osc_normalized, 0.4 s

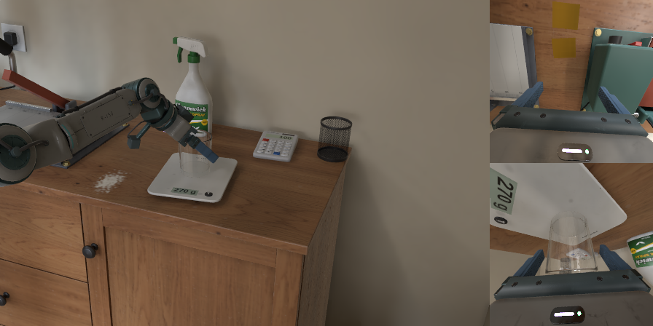R 701 -584 878, 54 -44 -72, 62 78 0, 110. L 724 239 955, 0 0 -100, 0 100 0, 110. Camera -428 -1066 1444, 85 28 -44, 33 -94 4

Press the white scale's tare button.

[-0.038, 0.030, 0.027, 0.000, 0.000, 0.000, -1.00, 0.000, 0.000, 0.000, 0.000, 0.000, 0.000, -1.00]
